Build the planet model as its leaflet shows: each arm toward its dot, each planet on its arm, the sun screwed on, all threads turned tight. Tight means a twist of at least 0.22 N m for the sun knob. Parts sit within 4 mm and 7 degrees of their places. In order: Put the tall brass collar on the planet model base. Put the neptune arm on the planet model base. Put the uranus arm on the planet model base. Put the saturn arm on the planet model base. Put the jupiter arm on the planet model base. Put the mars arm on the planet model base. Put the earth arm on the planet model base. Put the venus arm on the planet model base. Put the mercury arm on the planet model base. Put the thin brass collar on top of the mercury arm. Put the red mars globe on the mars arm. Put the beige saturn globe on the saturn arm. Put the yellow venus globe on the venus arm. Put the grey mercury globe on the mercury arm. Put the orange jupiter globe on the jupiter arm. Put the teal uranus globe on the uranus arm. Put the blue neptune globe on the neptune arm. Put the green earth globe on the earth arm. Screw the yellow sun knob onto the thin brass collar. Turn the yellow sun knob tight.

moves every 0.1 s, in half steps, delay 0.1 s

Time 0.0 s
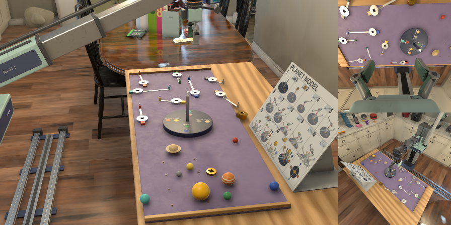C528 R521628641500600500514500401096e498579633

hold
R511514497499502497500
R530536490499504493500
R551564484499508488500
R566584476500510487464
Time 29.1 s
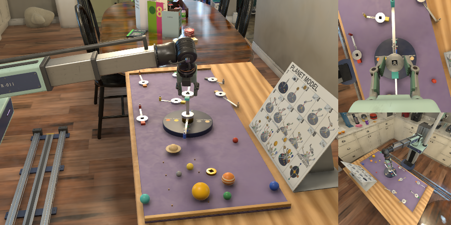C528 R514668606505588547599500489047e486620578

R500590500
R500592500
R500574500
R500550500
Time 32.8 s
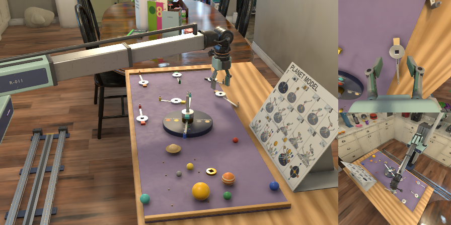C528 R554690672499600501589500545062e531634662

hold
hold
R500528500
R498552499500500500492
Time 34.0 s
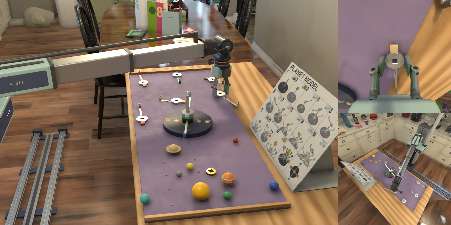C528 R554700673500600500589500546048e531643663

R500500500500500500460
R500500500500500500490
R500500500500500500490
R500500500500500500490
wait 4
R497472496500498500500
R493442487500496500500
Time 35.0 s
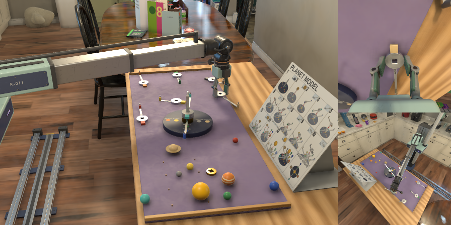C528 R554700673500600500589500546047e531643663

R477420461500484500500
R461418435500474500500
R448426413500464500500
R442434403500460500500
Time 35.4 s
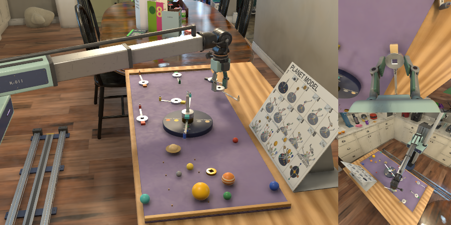C528 R551690668500600500585500553047e528634659

R439436399500458500500
R440440397500456500500
R440438397500456500500
R438438398499456502500
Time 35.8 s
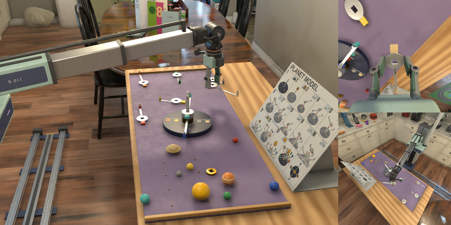C528 R541679652500600500570499571047e518624643

R439438396499458502500
R440438397500458500500
R440438397500458500500
R439440399498458499500
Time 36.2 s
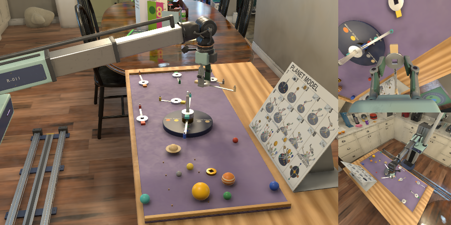C528 R531669634500600500550500587047e507615627

R439448396498456499500
R439462396500456500500
R442484403499460502500
R451502416499466502500
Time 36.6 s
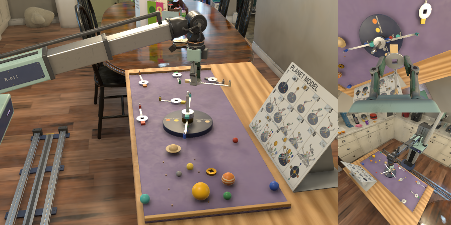C528 R521659617501600500527500596047e496607611

R468508445497478501500
R484506474500488500500
hold
hold
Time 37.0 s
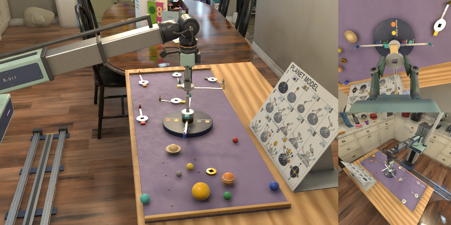C528 R514660606500600500511500599047e490608602

hold
hold
R500512500498500499500
R500526500
R500536500497500501500
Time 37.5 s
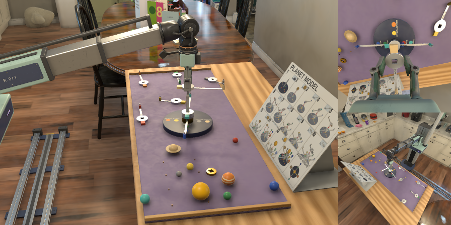C528 R514660606500600500511500599047e490608602

R500538500
R500536500
R500536500
R500548500
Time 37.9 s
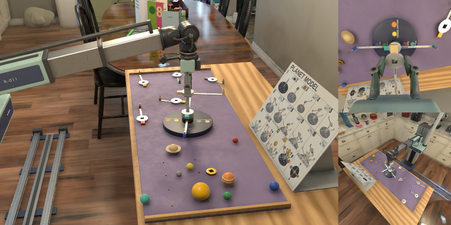C528 R514666606500600499511501599047e490614602

R500562500
R500574500
R500574500
R500562500
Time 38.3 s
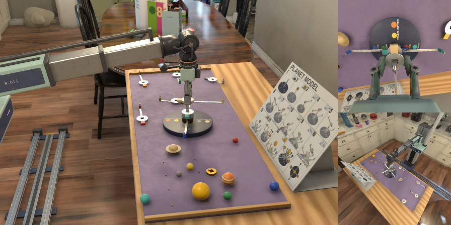C528 R514676606500600499511501599047e490622602

R500544500
R500526500
hold
hold
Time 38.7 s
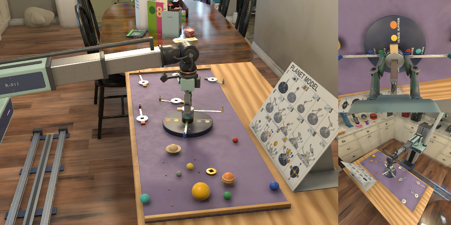C528 R514685606500600499511501599047e490630602

hold
R500502500500500500515
hold
hold
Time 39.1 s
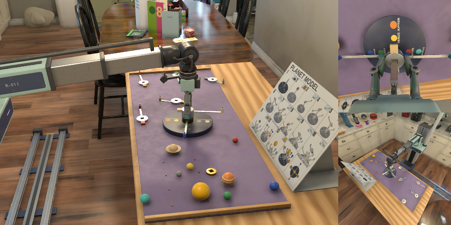C528 R514685606500600499511501599050e490630602

hold
hold
hold
R500468500
R499434502500502500500
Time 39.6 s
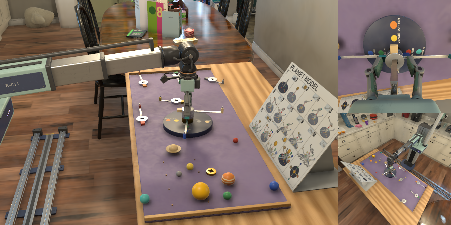C528 R514685606500600499511501599062e490630602

R495398511500506500500
R488384523500510500500
R477388544500518500500
R467406564500526500500
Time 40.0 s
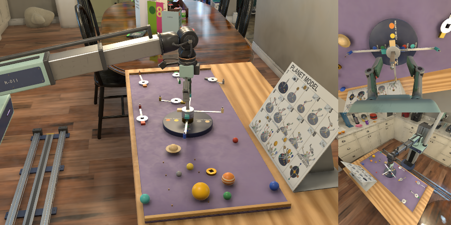C528 R513669608500600499514501599062e489618604

R457452588500536500500
R450494602500542500500
R447526612500546500500
R446536614500548500500
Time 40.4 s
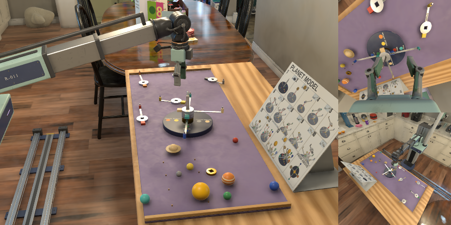C528 R506661623500600499534501594062e483609615

R445538616500548500500
R443540615500548500500
R443540615502548501500
R443538615503548499500
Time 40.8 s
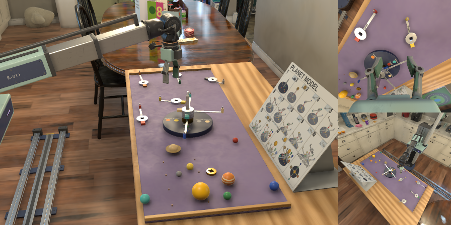C528 R497668642500600499559501581062e475614632

R443538615503548499500
R443540615501548498500
R443540615500548500500
R446540614500548500500
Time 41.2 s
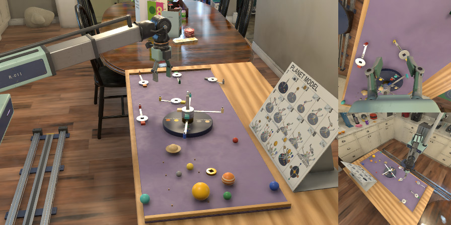C528 R487674662500600499579500561062e466620648

R446538614502548501500
R444540613502548501500
R443538615502548501500
R443538615502548501500
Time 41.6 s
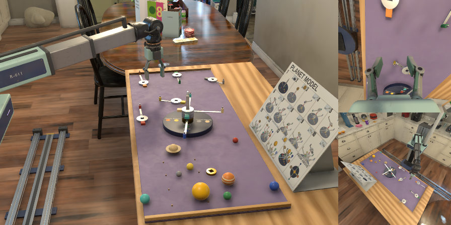C528 R478681681500600499593500537062e459626665

R445540616500548500500
R444538613500546500500
R449534604500542500500
R457530588503536499500
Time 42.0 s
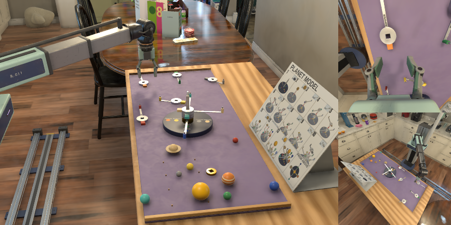C528 R469687700500600499599500510062e451631682

R473520558503524499500
R485510528
hold
hold
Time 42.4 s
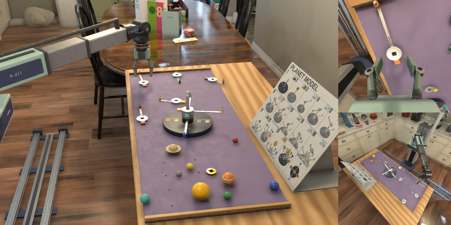C528 R464691710500600500600500497062e446635692

hold
R499528502
R499554502500500500492
R499562502
R498550499
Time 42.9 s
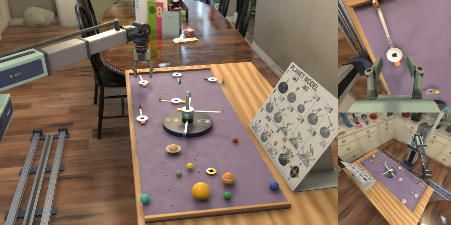C528 R464694710500600500600500497062e446638693

R498526499
hold
R500504500
R500502500500500500494
